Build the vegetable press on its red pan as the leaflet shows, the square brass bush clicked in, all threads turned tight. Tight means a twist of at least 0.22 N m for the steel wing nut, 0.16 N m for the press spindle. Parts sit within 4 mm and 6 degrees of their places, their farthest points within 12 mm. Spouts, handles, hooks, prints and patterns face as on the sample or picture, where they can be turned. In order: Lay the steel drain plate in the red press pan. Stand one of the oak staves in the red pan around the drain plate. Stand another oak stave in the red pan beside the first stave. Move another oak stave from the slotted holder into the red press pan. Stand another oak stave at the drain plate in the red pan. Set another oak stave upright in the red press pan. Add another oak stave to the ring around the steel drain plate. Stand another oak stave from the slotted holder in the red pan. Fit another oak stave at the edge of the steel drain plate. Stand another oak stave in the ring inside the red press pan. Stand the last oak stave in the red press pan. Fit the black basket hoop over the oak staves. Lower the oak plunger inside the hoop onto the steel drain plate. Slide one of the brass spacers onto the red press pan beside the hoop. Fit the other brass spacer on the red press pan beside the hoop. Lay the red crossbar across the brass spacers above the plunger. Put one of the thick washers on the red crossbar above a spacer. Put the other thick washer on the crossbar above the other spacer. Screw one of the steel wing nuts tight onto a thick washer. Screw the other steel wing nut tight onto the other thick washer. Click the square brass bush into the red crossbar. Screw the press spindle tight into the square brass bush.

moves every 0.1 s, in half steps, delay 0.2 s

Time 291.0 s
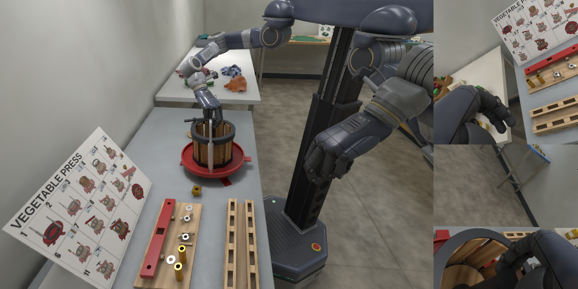C534 R497616458501599490566492425020t516529624i524563625m507565625r490543556l478542551e503557552 L555580339500600500598500521023t515472624i524434626m507434625r490460566l479461560e636580356

R502494501
R503492502
R505492503
R504494505
R504500505
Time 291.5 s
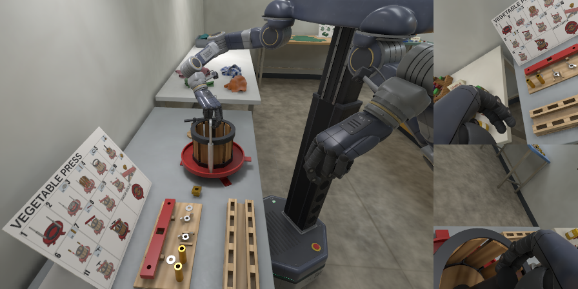C534 R497616458501599490566492425020t516529624i524563625m507565625r490543556l478542551e503557552 L555580339500600500598500521023t515472624i524434626m507434625r490460566l479461560e636580356

R502502504
R502502501
hold
hold
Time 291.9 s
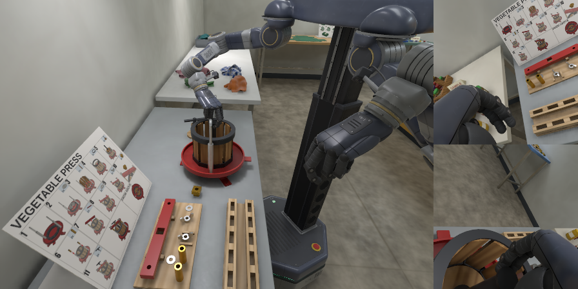C534 R497617459501599490566492425020t516529624i524563625m507565625r490543556l478542551e503557552 L555579339500600500598500521023t515472624i524434626m507434625r490460566l479461560e636580356

Rt500508498i499496499m499496499
Rt500503499i500499499m500498499
R502496501t500499500i500501500m500501500
Rt500498500i500502500m501502500e497494498
R502496501t500497500i500503500m500503500
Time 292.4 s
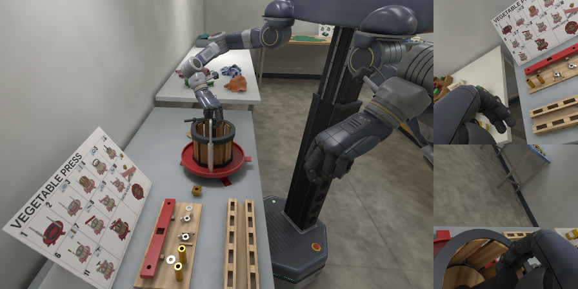C534 R497617459501599490566492425021t515529624i524564625m506565625r490543556l478542551e503557552 L555580339500600500598500521023t515472624i524434626m507434625r490460566l479461560e636580356

R502496501t500496500i500504500m500504500
R502496501t500489500i500512500m500512500r500498503l500499504
R501492503t500491500m500510500r500499503l500499503
R501480503i499508500m500506500r500498506l501498506
